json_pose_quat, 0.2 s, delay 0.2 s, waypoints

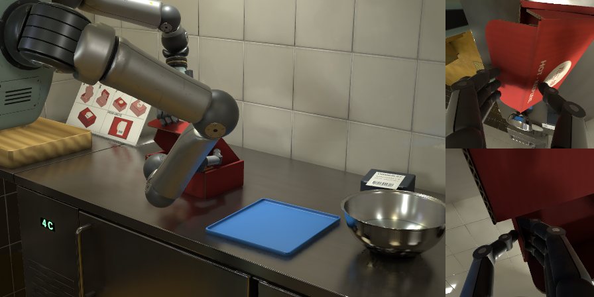R 646 -102 122, 99 15 -5, -14 97 18, 1, tips 0 -11 144, 23 7 145, 0 8 146, -23 10 147. L 644 13 190, -25 -33 -91, 97 -3 -26, 65, tips 0 42 145, 23 -41 147, 0 -41 147, -23 -41 147. Base. Camera -647 -1256 632, 73 63 -28, 65 -76 0
{"right": {"position": [0.646, -0.102, 0.122], "rotation": [0.678, 0.013, 0.726, 0.115], "gripper": 0.001, "thumb": [0.000, -0.011, 0.144], "index": [0.023, 0.007, 0.145], "middle": [0.000, 0.008, 0.146], "ring": [-0.023, 0.010, 0.147]}, "left": {"position": [0.644, 0.013, 0.190], "rotation": [0.025, 0.686, 0.697, -0.209], "gripper": 0.065, "thumb": [0.000, 0.042, 0.145], "index": [0.023, -0.041, 0.147], "middle": [0.000, -0.041, 0.147], "ring": [-0.023, -0.041, 0.147]}, "base": [0.000, 0.000, 0.000]}

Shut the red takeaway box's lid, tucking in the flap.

{"right": {"position": [0.616, -0.114, 0.122], "rotation": [0.676, -0.003, 0.727, 0.118], "gripper": 0.012, "thumb": [0.000, -0.015, 0.144], "index": [0.023, 0.012, 0.146], "middle": [0.000, 0.013, 0.146], "ring": [-0.023, 0.014, 0.146]}, "left": {"position": [0.644, 0.013, 0.189], "rotation": [0.026, 0.686, 0.697, -0.209], "index": [0.023, -0.041, 0.146]}}
